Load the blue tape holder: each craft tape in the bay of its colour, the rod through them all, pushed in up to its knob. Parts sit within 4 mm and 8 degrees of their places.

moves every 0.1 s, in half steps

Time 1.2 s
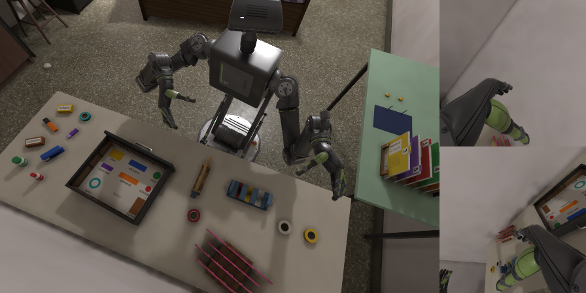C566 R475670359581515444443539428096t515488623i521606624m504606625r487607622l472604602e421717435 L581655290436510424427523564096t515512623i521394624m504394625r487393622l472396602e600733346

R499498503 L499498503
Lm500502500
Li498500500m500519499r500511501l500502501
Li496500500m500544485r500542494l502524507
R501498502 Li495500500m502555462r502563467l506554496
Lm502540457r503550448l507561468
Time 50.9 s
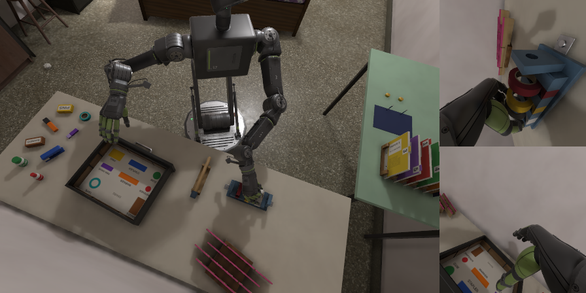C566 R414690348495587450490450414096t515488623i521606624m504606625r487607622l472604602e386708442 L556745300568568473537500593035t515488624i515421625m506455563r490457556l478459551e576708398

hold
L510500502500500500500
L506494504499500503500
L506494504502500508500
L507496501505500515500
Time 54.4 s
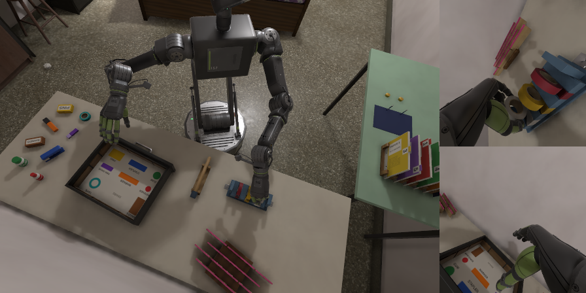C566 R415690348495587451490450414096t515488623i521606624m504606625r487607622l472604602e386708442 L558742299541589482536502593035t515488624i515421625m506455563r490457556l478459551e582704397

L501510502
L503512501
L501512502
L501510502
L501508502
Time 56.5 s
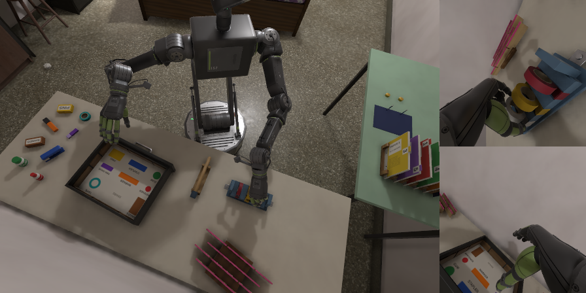C566 R415690348495587451490450414096t515488623i521606624m504606625r487607622l472604602e386708442 L558746299541589482536502593044t515494624i515414625m506456570r490459561l479461556e581705398

Lm500501504r500499503l500500502
Lm500500502r500499503
Lm500500503r500500502l500500502
Lr500500502l500500502
hold
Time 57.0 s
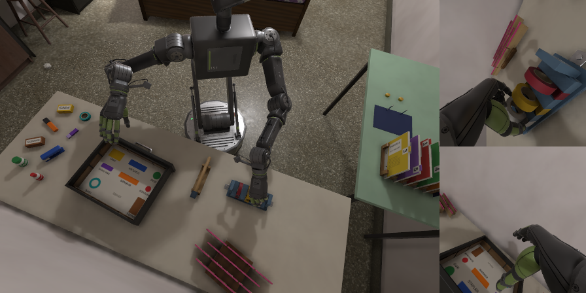C566 R415690348495587451490450414096t515488623i521606624m504606625r487607622l472604602e386708442 L558746299541589482536502593043t515493624i515414625m506457574r490459564l478461558e581705398

Ri501500500r500492501l500499501 Lm500499502r500501501
Ri502500500m501500500r500462496l502480507 Lr500501501
Ri502500500m502500500r502437471l505448498
Rm502500500r502447450l507438471
Rr502475452l505460452
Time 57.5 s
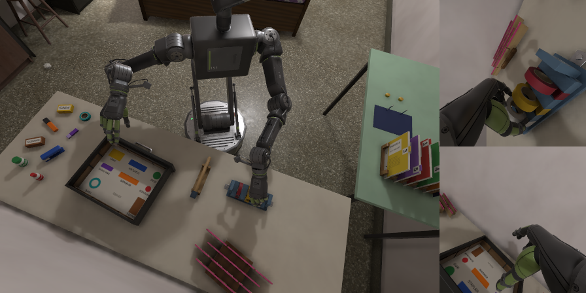C566 R415690348495587451490450414096t515488623i523606624m506606625r489544594l477551599e386708442 L558746299541589482536502593043t515493624i515414625m506456574r490459565l478461559e581705398

Rr501496474l502487464
Rl500500483
Rr500500498
R508502498500496500500t500511501i500485501m500488500r500500498l500501497 L504490503t500503500i500496500
R520510490500490500500t500512501 L504474503
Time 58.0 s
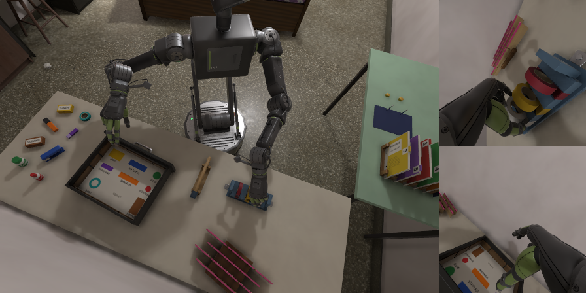C566 R415691348495587450491450414096t515490624i523601625m506603625r490540567l478538561e386708442 L558745299541589482536502593044t515494624i515413625m506456575r490459565l478461559e581705398

R532520479501482502500t500514501i501488500m500488500 L501456502
R544528471501474502500t500512500i501489500m500488500 L501448502m500500499
R552536465503468501500t500512500i500488500m500488500 L511446508498500501500t500501500
R559538461503464501500t500512500i500495500m500488500 L524440517
R561538460501464502500t500504500i500495500m500495500 L543440527499500503500
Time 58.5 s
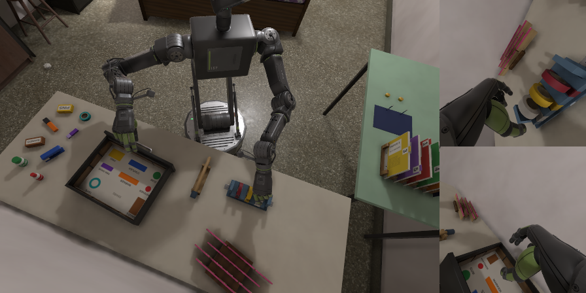C566 R427700339507588453514452413056t515511624i524581625m506583625r490540566l478539560e385704440 L560732300541589481536503593048t515496625i515410625m506456575r490459566l478461559e586701397

R559538461500466500500t500503500m500496500 L561444536498500505500
R555538463500466500500i500498500e509494464 L574450543497500508500
R554538461501466502500t500510499i499495499m500494499r500501498l501500498e528546445 L583454548497500508500
R560540459501464502500t500502500i500499500m500499500r500501500l501500500e543564431 L585458549498500505500
R561540458501464502500i500501500r500500501 L586460550498500505500
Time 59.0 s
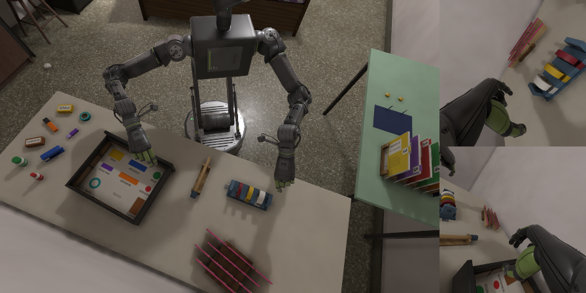C566 R443711328520589459542454421043t515519624i523576625m506576625r490541565l479539559e389706428 L580719311536591479536508593048t515496625i515410625m506456575r490459566l478461559e606701406

R560540459501464502500l500500501 L586458550499500507500
R560540459501464502500t500498500 L587458552497500508500e567490549
R560540459499464503500 L586458550497502508500e564484551
R560542459499464503500 L586458550497502508500
R560544459499466503500 L583458548499500507500
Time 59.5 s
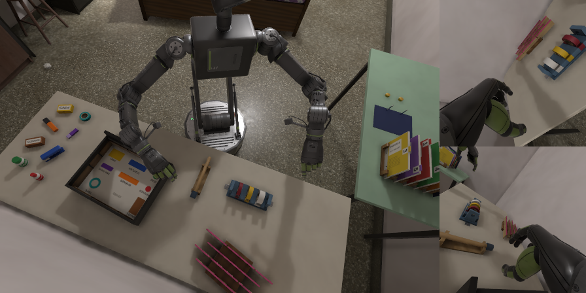C566 R460723316532590469566456440048t515515624i524578625m506578625r490540566l479539560e405716410 L603708324529593476536513593048t515496625i515410625m506456575r490459566l478461559e625699419

R560548459500466504500 L576464544498500505500
R556548460500466504500 L564468537498500505500
R551544463499468503500 L548476529
R543536469499474503500 L531484520499500503500
R531526477499482503500 L512492510
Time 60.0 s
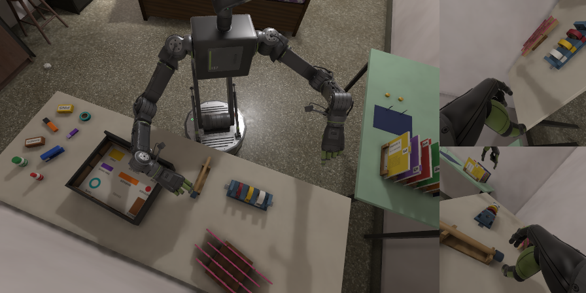C566 R475736305537591480583458463048t515515624i524578625m506578625r490540566l479539560e425716393 L619700332525594475535515592048t515496625i515410625m506456575r490459566l478461559e633696429

R518516486498488501500 L502496504
R506508495
hold
hold
hold
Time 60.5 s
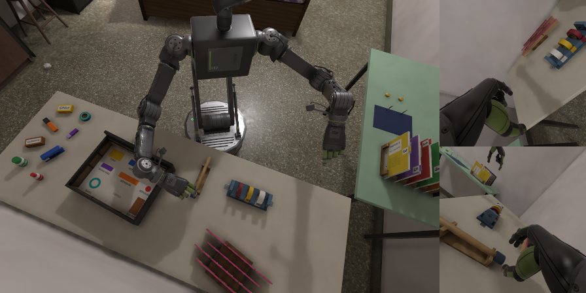C566 R477738303538591481585458468048t515515624i524578625m506578625r490540566l479539560e430715390 L619700333525594475535515592048t515496625i515410625m506456575r490459566l478461559e633696429

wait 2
R496498502 L496500502
hold
L498498501
hold
R499498503
hold
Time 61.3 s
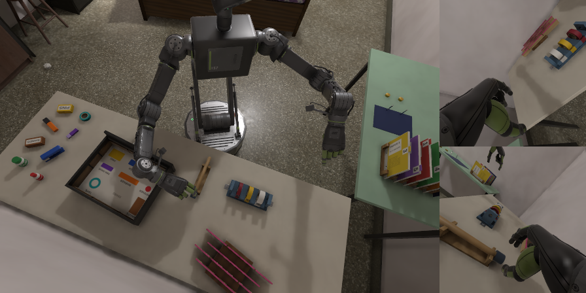C566 R477738303538591481585458467048t515515624i524578625m506578625r490540566l479539560e429715390 L619701333525594475535515592048t515496625i515410625m506456575r490459566l478461559e633697429

R504510503
R511522499500498500500
R514528497
R514526497
R511528499
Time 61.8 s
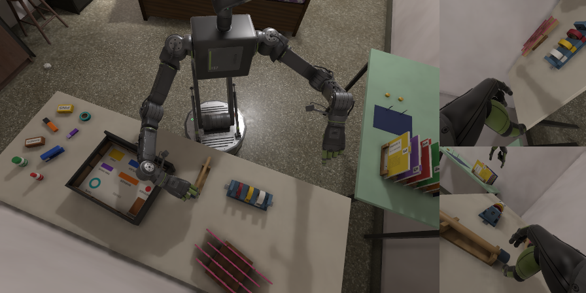C566 R480744303538591482585458468048t515515624i524578625m506578625r490540566l479539560e432716390 L619701332525594475535515592048t515496625i515410625m506456575r490459566l478461559e633697429

R510526497t500504500i500497500m500496500
R510522497t500505500i500495500m500495500
R508516498t500505500i500495500m500495500
R504510500t500504500i500495500m500495500
Rt500504500i500495500m500495500
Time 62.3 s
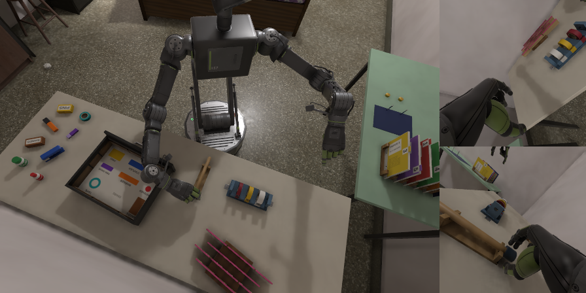C566 R482750302538591482585458468037t515520624i524573625m506572625r490540566l479539560e436717389 L619701332525594475535515592048t515496625i515410625m506456575r490459566l478461559e633697429

Rt500504500i500495500m500495500
Rt500504500i500495500m500495500
Rt500504500i500495500m500495500
Rt500505500i500495500m500495500
Rt499500500i500495500m500497500
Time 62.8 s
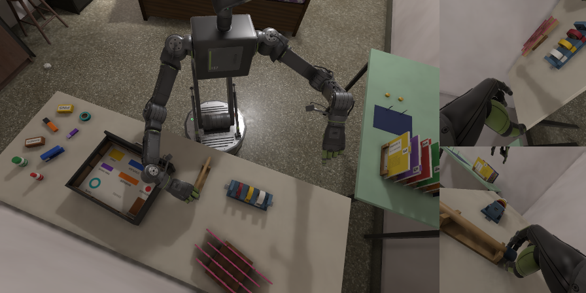C566 R482750302538591482585458468026t515525625i524566626m506565626r490540566l479539560e436717389 L619701333525594475535515592048t515496625i515410625m506456575r490459566l478461559e633697429

Rt500504499i500498499m500498499
Rt501514496i499495498m500494497r500500498l500500498
Rt502523493i498491497m500491496r500500497l501500497
Rt502525492i498489497m500489495r500500497
Rm499488495r500500497l501501497
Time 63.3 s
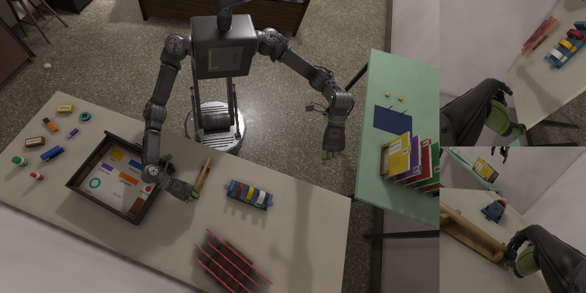C566 R482750302538591482585458468023t515527624i523565625m506564625r490540564l479539558e436717389 L619701332525594475535515592048t515496625i515410625m506456575r490459566l478461559e633697429

Ri499488496r500500497
Rr500500497l500500498
Rr500500497l500500498
R499492503
R499484503i498489497r500501497l500501498
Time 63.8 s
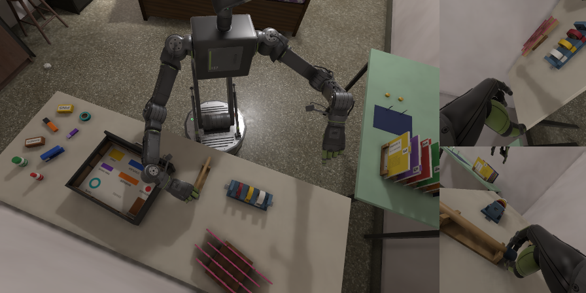C566 R482750302538591482585458468022t515527624i524564625m506564625r490540559l479540554e436717389 L619701332525594475535515592048t515496625i515410625m506456575r490459566l478461559e633697429

R499476503
R501472502
R499466503m500489496r500501499l500501498
R499460503
R498456505500504500500
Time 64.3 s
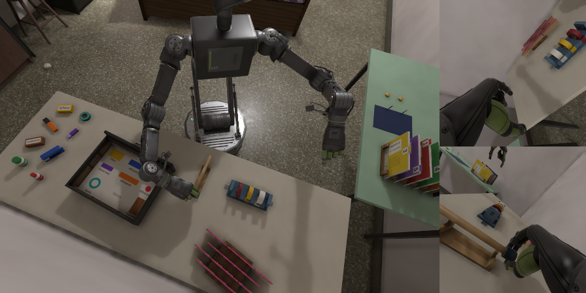C566 R482743302538591482585458468022t515527624i523564625m506564625r490541557l478541552e434715389 L619701332525594475535515592048t515496625i515410625m506456575r490459566l478461559e633697429

R496458509500512500500r499501499
R495466516502520499500
R493476522502528499500
R493482526502532499500e447518538
R494486528502534499500
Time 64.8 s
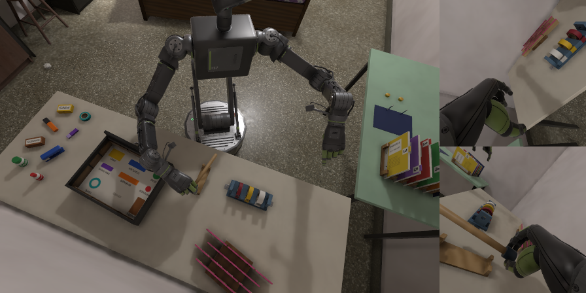C566 R481735305533591475577459451022t515527624i523564625m506564625r490542556l478542551e423719396 L619701333525594475535515592048t515496625i515410625m506456575r490459566l478461559e633697429

R494488528501536497500
R494490528501536497500
R494492528502536499500
R496492527502536499500
R495490525501536497500
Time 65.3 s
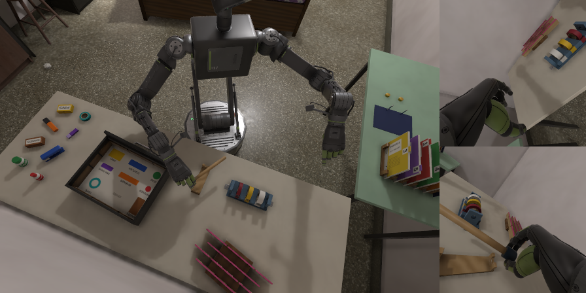C566 R479733312523591466556459428022t515527624i523564625m506564625r490542556l478542551e414722405 L619700333525594475535515592048t515496625i515410625m506456575r490459566l478461559e633697429

R493490526501536497500
R493490526502536499500
R493490526502538499500
R495492525502538499500
R494492523499536498500
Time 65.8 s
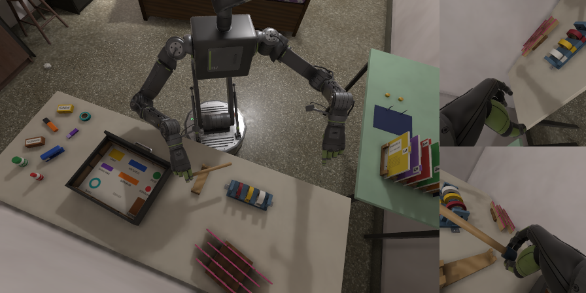C566 R477731319512591461527459413022t515527624i523564625m506564625r490542556l478542551e415728408 L619700333525594475535515592048t515496625i515410625m506456575r490459566l478461559e633697429

R492490524499536498500
R493490526502536499500
R495492525502536499500
R495494525500536500500
R493496526500536500500
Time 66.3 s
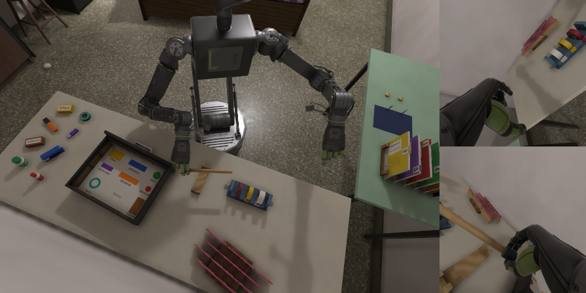C566 R475729324500591459499459409022t515527624i523564625m506564625r490542556l478542551e423733407 L619701333525594475535515592048t515496625i515410625m506456575r490459566l478461559e633697429

R494500523502536499500
R494510523502538499500e535512489
R494524523502536499500
R496544518500526500500
R496566511500512500500
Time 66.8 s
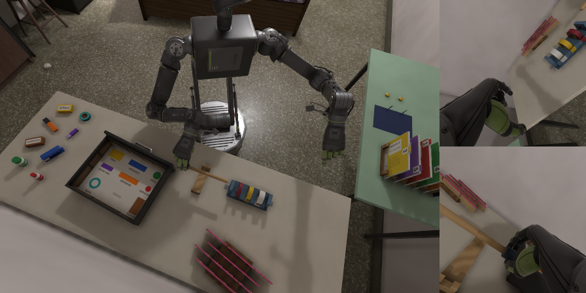C566 R473734331486591462467459415022t515527624i523564625m506564625r490542556l478542551e431738407 L619701333525594475535515592048t515496625i515410625m506456575r490459566l478461559e633697429

R497564504500504500500
R498548501
R500526500
hold
hold
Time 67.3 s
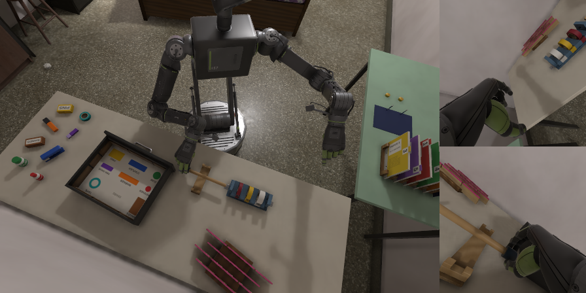C566 R473746331486591462465459415022t515527624i523564625m506564625r490542556l478542551e431742412 L619701333525594475535515592048t515496625i515410625m506456575r490459566l478461559e633697429

hold
R501498502500498500500
R505500502500494500500
R509500500500494500500
R513498498500496500500
R508498498
